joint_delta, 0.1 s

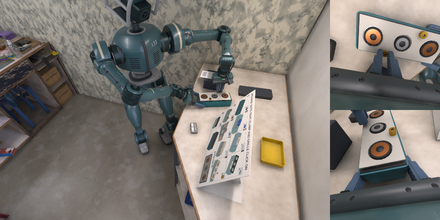R joints 82 -12 -121 96 1 -42 -80, 330 267 17, 35 80 -49, 91 -40 0, 80. L joints 41 84 -45 121 84 -89 -168, 346 376 75, 0 0 -100, -40 -91 1, 12. Torso joints 340. Base. Camera 987 -227 830, -63 23 -74, 40 91 -6

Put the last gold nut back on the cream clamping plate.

R498501500501496499501490 L496503503505496505627510 B500500500
